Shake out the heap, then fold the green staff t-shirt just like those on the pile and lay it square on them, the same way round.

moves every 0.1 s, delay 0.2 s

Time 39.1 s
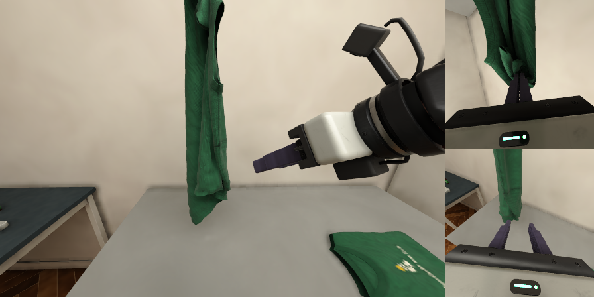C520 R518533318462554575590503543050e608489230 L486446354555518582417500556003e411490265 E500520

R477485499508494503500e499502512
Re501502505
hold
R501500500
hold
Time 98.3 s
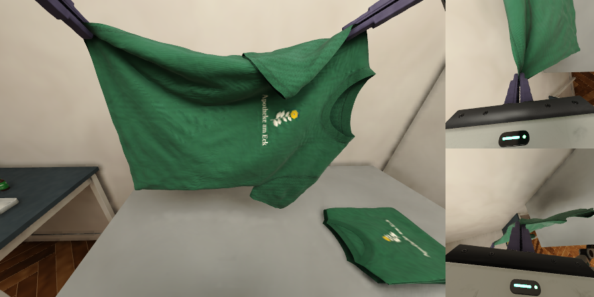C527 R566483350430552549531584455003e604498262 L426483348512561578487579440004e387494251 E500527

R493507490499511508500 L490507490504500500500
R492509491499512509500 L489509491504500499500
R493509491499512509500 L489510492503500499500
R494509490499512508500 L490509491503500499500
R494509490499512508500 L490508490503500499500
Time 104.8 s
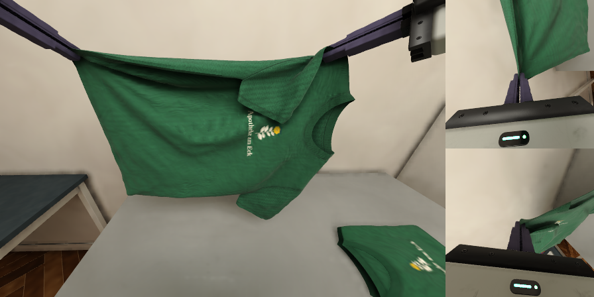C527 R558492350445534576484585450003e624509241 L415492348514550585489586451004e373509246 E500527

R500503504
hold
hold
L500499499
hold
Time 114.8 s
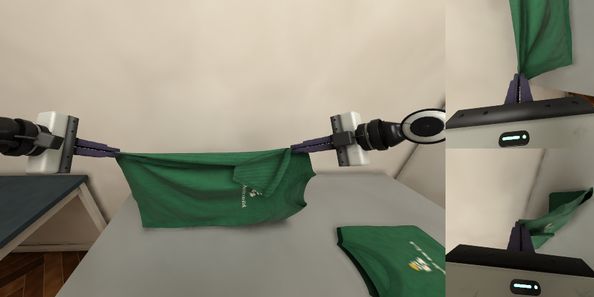C527 R557561355447554565510580441003e629525245 L414560349523562575501577436004e362537236 E500527

R500525475497493495500 L501525475492502496500
R500524475497493495500 L500525475492502497500
R501525475498492494500 L500525475491502497500
R501525475498492494500 L500525475491502497500
R501525475497493495500 L501524475492502497500
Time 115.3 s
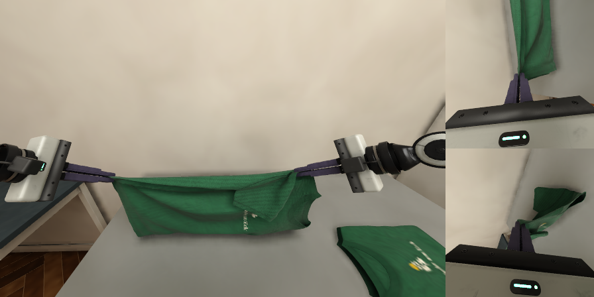C527 R557574342444562556526577441003e632531239 L415574336530571564503566425004e360542227 E500527

R501525475497493495500 L501524475492502497500
R501524475498493495500 L501525475492502497500
R501524475498493495500 L500524475492503497500e501509487
R501525475497492494500 L500524475492503496500e502511487
R502525476497492494500 L501524475491502496500e501510487
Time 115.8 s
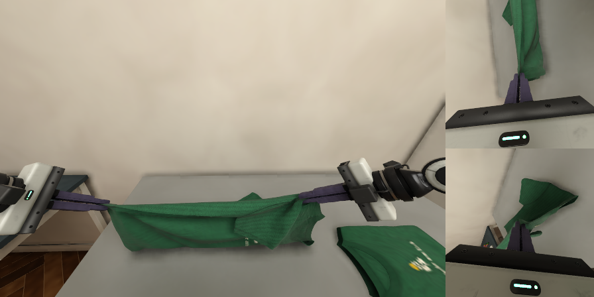C527 R558588328443569545540571443003e634537232 L415588322536577552503555416004e360547219 E500527

R501523477498493495500 L501522477492502497500
R501514486 L500514485495501499500
R500504496
R500500500
hold
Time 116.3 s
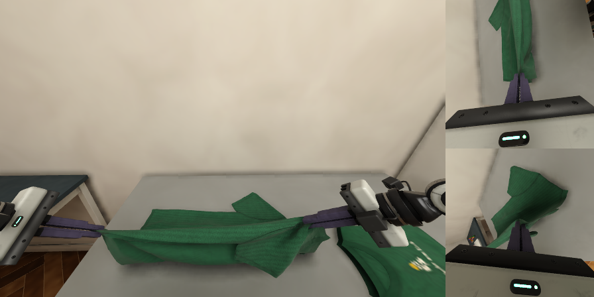C527 R558597319444574538550567445003e635540229 L415597312541581543503545411004e360550214 E500527

R501499500500500499500
hold
R500500500
E500506
E500527
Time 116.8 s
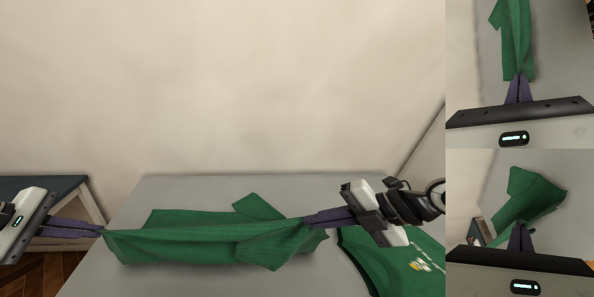C527 R558597319445574538551566445003e635540229 L415597312541581542503545411004e360550214 E500527

E500558
E500587
E500600
E500592
E500565
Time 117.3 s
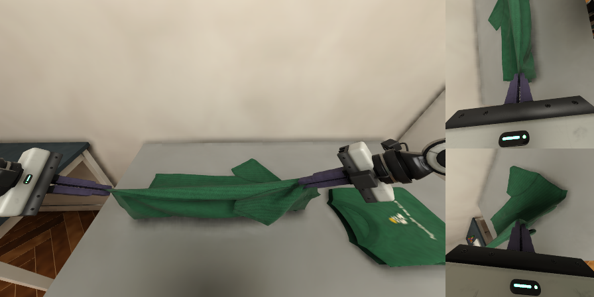C545 R558589321445574538551566445003e635533232 L415589315541581543503545411004e360543217 E500545

hold
hold
hold
hold
hold
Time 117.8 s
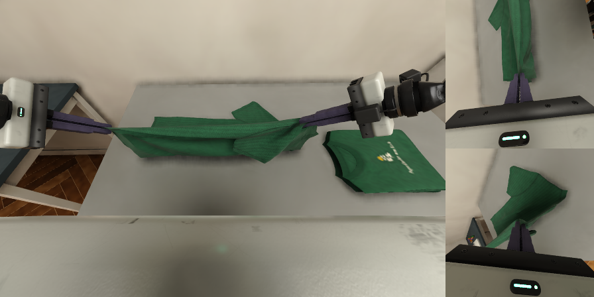C558 R558585324445574538551566445003e635528235 L415584318541581543504545411004e360538220 E500558

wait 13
R500506491500495499500 L500506490497501499500
R500512481500491498500 L500512481494501498500
R500514477500491497500 L500515477493501498500
R500514478501491497500 L501515477493501498500
R500514478501490497500 L501514477493502498500
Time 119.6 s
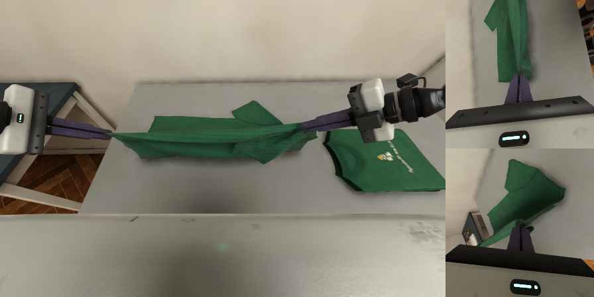C558 R558589318443576533558565450003e635531232 L415589312543582537503539408004e361539216 E500558

R500514478500490497500 L500514477493502498500
R501514478500491497500 L500514477493501498500
R501514478501491497500 L500515477493501498500e503506490
R501514478501490497500 L500514478493501498500e503507491
R501514478500490497500e499512490 L500514478493501498500
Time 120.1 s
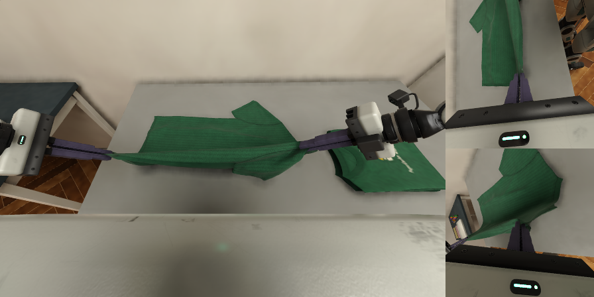C558 R558597306442578524569562463003e636536225 L415597299547585525502527404004e362542210 E500558

R500514478500491497500e499512490 L500514478493501498500
R500513479501491497500e499509489 L500514477493502498500
R501514478501491497500e498510488 L501514477493502498500
R501514478500490497500e498513489 L500514477493501498500
R501514478500490497500 L500514477493501499500
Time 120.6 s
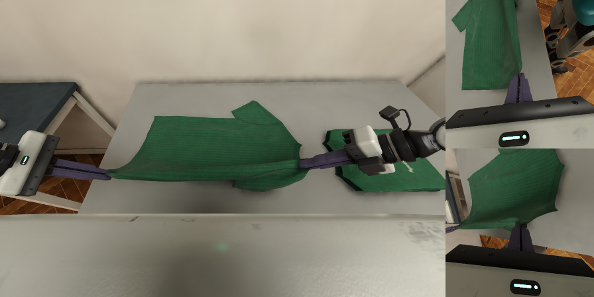C558 R558604294443581515577559477003e635542219 L415604287551585513501515401004e364544205 E500558

R501514480501491497500 L500513479494501499500
R501515484501493498500 L500515484496501499500
R500515490501495499500 L500516490497500500500
R501516494501497499500e498506497 L500517493
R501516494501497499500e497510495 L500517493498500501500
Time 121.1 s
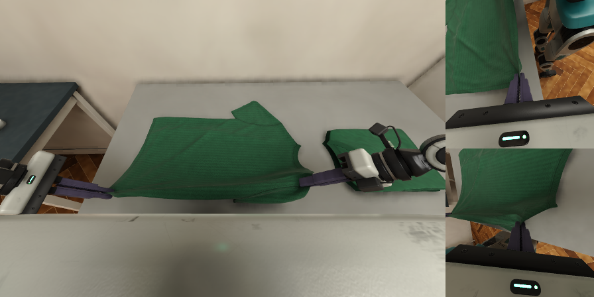C558 R559612284444583507582556490003e633547215 L416613277553585505500505400004e365543201 E500558

R500515493501497500500e497508496 L499516494
R500516494501496500500 L500516493499499501500
R501516494501496500500 L500517493498499501500e497490503
R501515494501497500500 L500517493e496487506
R500516493501497499500 L500516494499500501500e496487508
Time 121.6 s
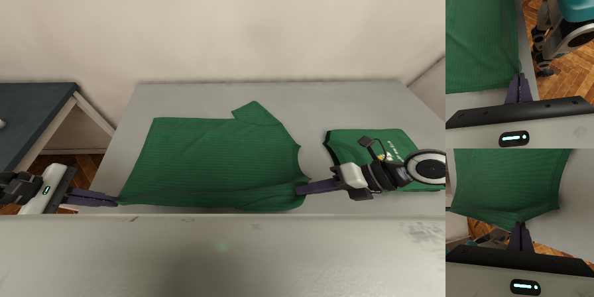C558 R559621281444583505583556496003e633550213 L416622273551586503501502400004e364541202 E500558

R500516493501496499500 L500516493499500501500e496487509
R500515494501496500500 L500517493498500501500e496489510
R501514494501497500500 L500515494e497493509
R501509496 L499509496e498494505
L500503498e500500502
